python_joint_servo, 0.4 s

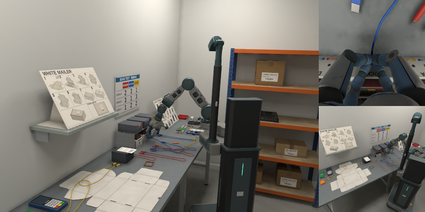R joints -50 -22 31 113 4 16 -36, 326 551 49, 17 31 -94, -31 92 25, 4, tips 0 -9 155, 8 0 155, 0 14 158, -15 0 158. Torso joints 585. Base. Camera -1760 816 731, 97 -15 -20, -15 -99 3
arm.servo_j([-0.870, -0.391, 0.536, 1.977, 0.069, 0.273, -0.630])
arm.gripper.move(0.004)
arm.move_thumb(0.000, -0.009, 0.155)
arm.move_index(0.008, 0.000, 0.155)
arm.move_middle(0.000, 0.014, 0.158)
arm.move_ring(-0.015, 0.000, 0.158)
torso.move(0.585)
base.move(0.000, 0.000, 0.000)

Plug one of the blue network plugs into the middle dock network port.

arm.servo_j([-0.873, -0.381, 0.569, 1.925, 0.065, 0.276, -0.637])
arm.gripper.move(0.000)
arm.move_thumb(0.000, 0.020, 0.132)
arm.move_index(-0.034, 0.000, 0.114)
arm.move_middle(0.000, -0.034, 0.112)
arm.move_ring(0.034, 0.000, 0.112)
